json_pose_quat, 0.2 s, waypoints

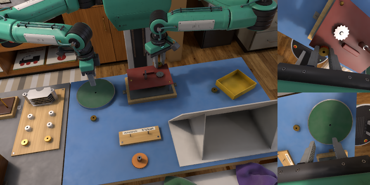R 476 -235 135, -1 -1 -100, -100 -3 1, 44. L 399 54 100, 0 1 -100, 41 -91 -1, 24. Base. Camera 1146 -76 784, -65 2 -76, 11 99 -7
{"right": {"position": [0.476, -0.235, 0.135], "rotation": [0.006, 0.716, -0.698, 0.000], "gripper": 0.044}, "left": {"position": [0.399, 0.054, 0.100], "rotation": [0.003, -0.978, -0.208, 0.001], "gripper": 0.024}, "base": [0.000, 0.000, 0.000]}

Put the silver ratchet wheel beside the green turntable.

{"right": {"position": [0.476, -0.235, 0.136]}, "left": {"rotation": [0.003, -0.901, -0.435, 0.002], "gripper": 0.000}}
